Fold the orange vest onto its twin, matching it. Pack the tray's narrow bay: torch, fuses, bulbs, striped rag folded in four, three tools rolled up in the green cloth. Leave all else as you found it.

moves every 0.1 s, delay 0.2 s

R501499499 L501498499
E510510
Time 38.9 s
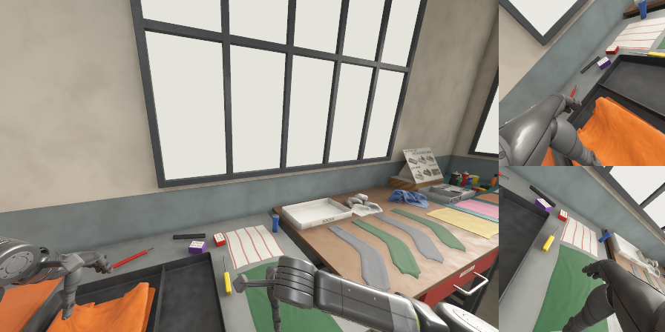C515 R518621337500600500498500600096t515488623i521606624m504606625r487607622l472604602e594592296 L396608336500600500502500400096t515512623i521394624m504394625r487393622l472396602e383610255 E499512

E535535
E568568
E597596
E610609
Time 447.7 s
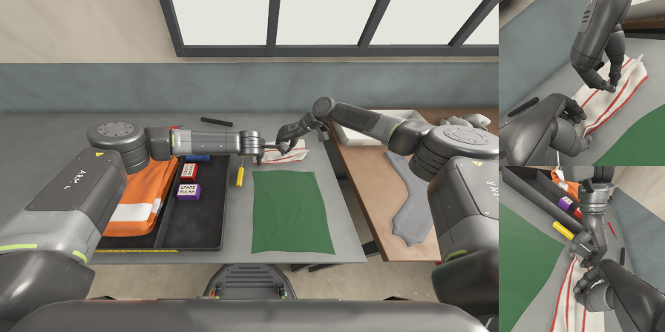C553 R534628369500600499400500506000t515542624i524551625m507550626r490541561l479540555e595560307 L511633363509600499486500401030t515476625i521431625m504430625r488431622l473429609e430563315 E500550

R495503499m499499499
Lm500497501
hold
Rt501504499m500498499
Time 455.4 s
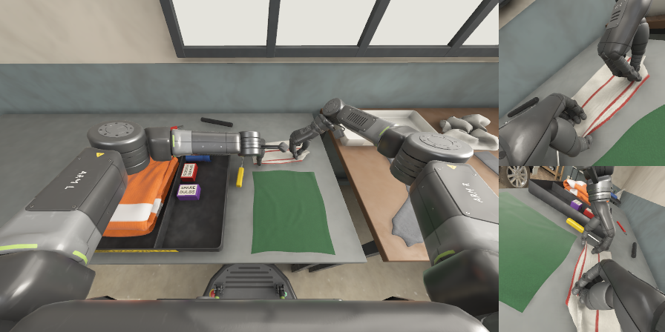C553 R550633369500599486400500501000t516555619i525546624m505539620r489543556l478542551e592565307 L511633364509600499486501401030t515476625i521431625m504431625r488431622l473429609e430564315 E500550

hold
hold
Lm500497502
hold
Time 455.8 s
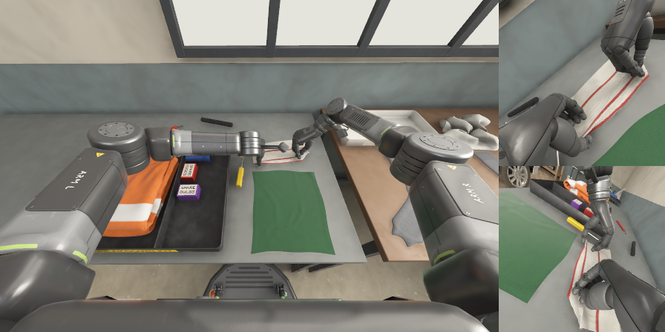C553 R553633369500599486400500501000t516555619i525546624m505539620r489543556l478542551e592565307 L511633364509600499486501401030t515476625i521431625m504430625r488431622l473429609e430564315 E500550

hold
R500496499501501500500
R500491499502503500500
R501485499503505500500e516488494
R500482499504508500500
R501481500504511499500
R502481500505514499500
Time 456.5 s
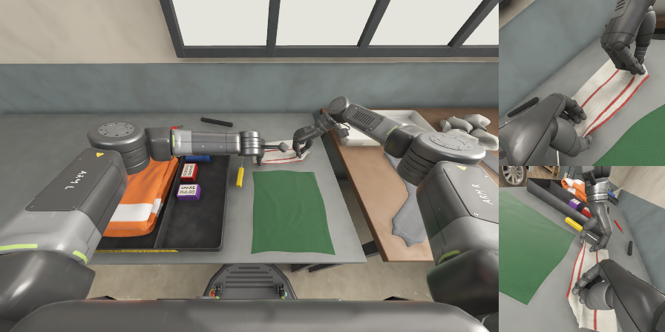C553 R553629369499599489400500505000t516555619i525546624m505539620r489543556l478542551e598561305 L511633364509600499486501401030t515476625i521431625m504431625r488431622l473429609e430564315 E500550

R503486500504515499500
R503491500504517500500t502512493i495493496m500500498
R502495501503517500500
R502496501503517499500t503517490i494490495m500497497
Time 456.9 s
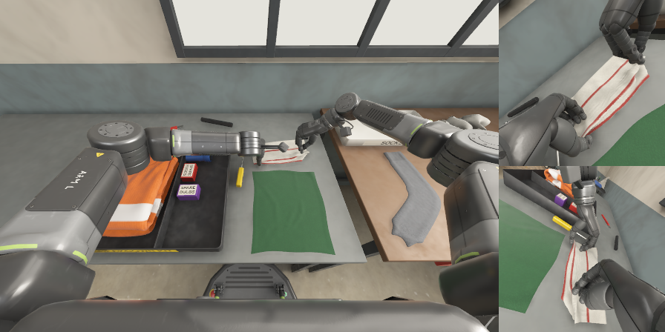C553 R554623370499600495403501524000t516555619i525546624m505539620r489543556l478542551e607557299 L511633364509600499486501401030t515476625i521431625m504431625r488431622l473429609e430564315 E500550

R503496502502516499500t503515491m500497499r500501499l500500499e510489492
R503497502502517499500t503507496i500492497m500502501r500501498l500501498
R504497502502517499500t503499499i504495499m500507504r500501498
R503498502501517499500t501491502i504500501m500511505r500501498l500501498
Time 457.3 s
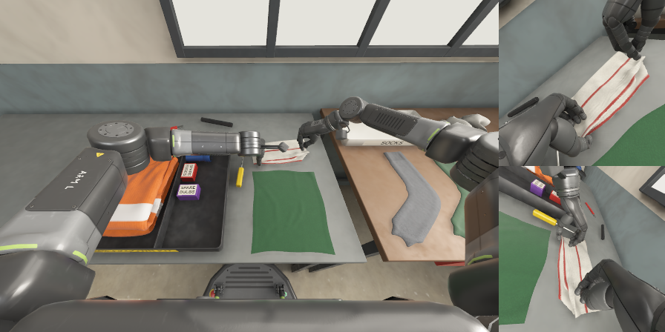C553 R555622371499600498410500544000t512556618i519548624m505538618r490543556l478542551e611554296 L511633364509600499486501401030t515476625i521431625m504431625r488431622l473429609e430564315 E500550

R503498502501515499500t498489503i502502501m500511505r500500501l501499501
R502499502501512500500r500499503l501498503 Lm499497502
R502499501500509500500t497490503m499510506r500498504l501498504
R501499501500507500500t497491502r500498503l501499503
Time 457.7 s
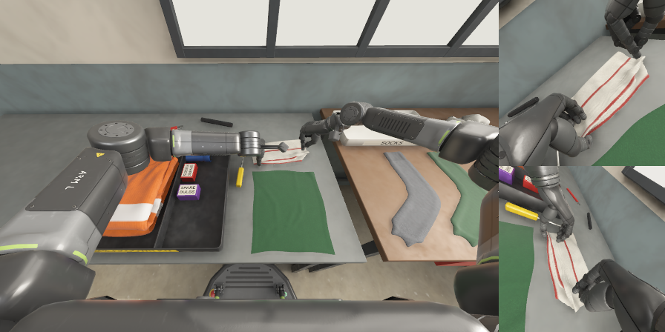C553 R557622372500600500422500563000t515554618i525549625m505540618r490544554l478543549e613550294 L511633364509600499486501401030t515476625i521431625m504431625r488431622l473429609e430564315 E500550

Rt497491502i501502500r500499502l501499502
Rt497491502m498511506r500500502 L498502499
Rl500500501
Rt496491502i502503501m498511507r500500501 Lm500496502
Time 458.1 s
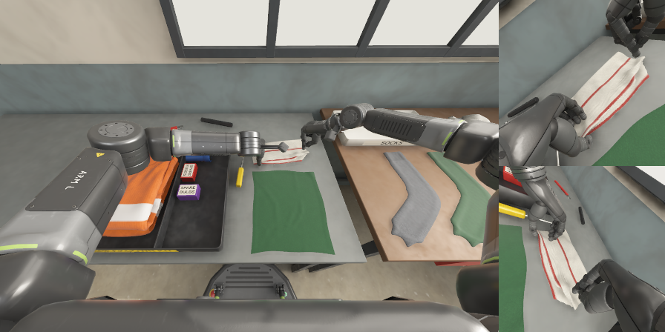C553 R558622373500600500429500570000t515552617i525548625m505540617r490542559l479540553e614549294 L511633364509600499486501401030t515476625i521431625m504431625r488431622l473429609e430564315 E500550

hold
Ri503506502m497511507
Rt495479505i505519504m497517508r500498504l501499501
Rt493463506i503537503m497537512r500497525l503494511
Rt493449504i499544499m494551508r497523555l501504539
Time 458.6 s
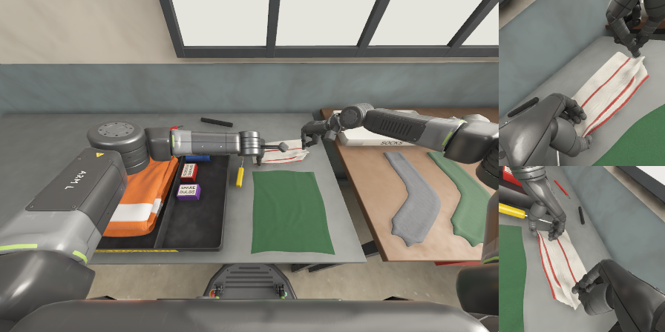C553 R558622373500600500429500570000t516551617i528551626m505540618r490541560l478540554e614549294 L511633364509600499486501401030t515476625i521431625m504431626r488431622l473429609e430564315 E500550

Rt499453498i497533497m498548500r494555555l496536551
Rt503471497i497519497m501529497r497565531l492567532 Lm500497501
Rt502487498i497513496m503515497r501542505l494554508
Rt502496500i496508497r502516498l497527496
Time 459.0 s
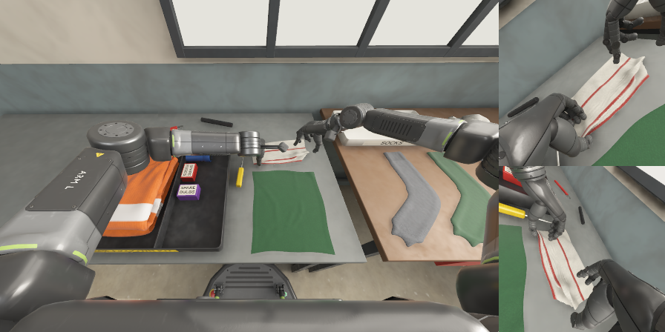C553 R558622373500600500429500570078t509500623i528593628m499593629r487562617l479545596e614549294 L511633364509600499486501401030t515476625i521431625m504431626r488431622l473429609e430564315 E500550

Rt502499501i496505498m501502499r501506498l499508497
hold
Rt501507502i499496502m501498500r500499500l499503499
R500498500500502500500t501517502i499488502m501492500r500492500l500498501
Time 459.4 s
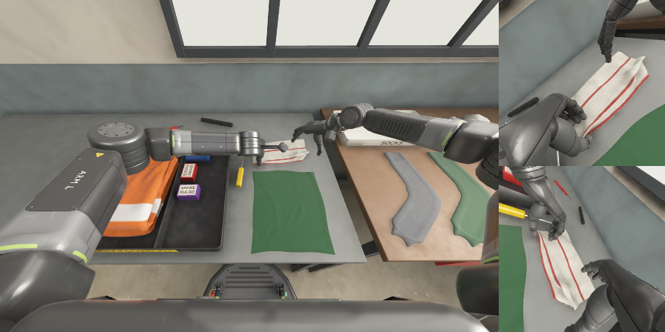C553 R558622373500600500429500570096t513487621i523606624m502607625r487605622l473601604e614549294 L511633364509600499486501401030t515476625i521431625m504431625r488431622l473429609e430564315 E500550

R500498500500503500500t501519502i499485502m501488500r500488500l500494503
R501499500500505499500t501516501i499489500m501489500r500488500
R501499501500507500500t501512501i499492499m501488500r500488500l500496502
R501498502500509500500t501509500i500492499m500488500r500488500l500493503e498490502
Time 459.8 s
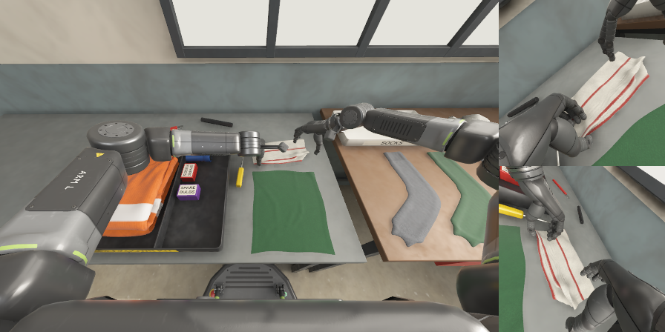C553 R558622373500600500431500572075t514504624i521592626m503597625r488596621l472598605e614548294 L511633364509600499486501401030t515476625i521431625m504431625r488431622l473429609e430564315 E500550

R501498502500511500500i500490500m500488500r500489500l500489503
R501499502500512500500t499500500i500495500m500495500r500495500l500490502
R501500502500513500500t499500500i500496500m500495500r500497500l500494500
R501499502501512499500t500504500i500497500m500498500r500498500l500495500
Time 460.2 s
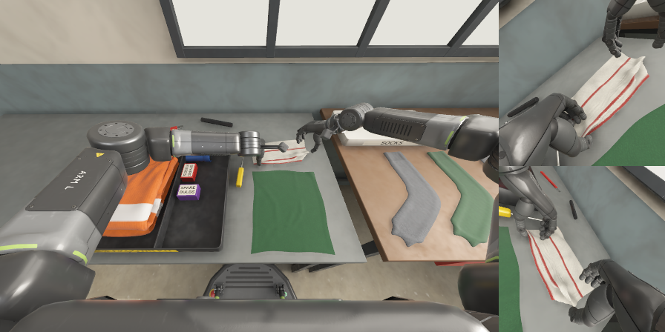C553 R559622374500600500439500580053t515515624i521582625m504584625r488582622l472590609e613545294 L511633364509600499486501401030t515476625i521431625m504431625r488431622l473429609e430564315 E500550

R501499501500512499500t500499500i500499500r500499500l500499500
R501498501500512500500t501505500i500497500m500498500r500499500l500498500
R500499500500513500500t500499500i500501500
R500499501500513500500i500501500
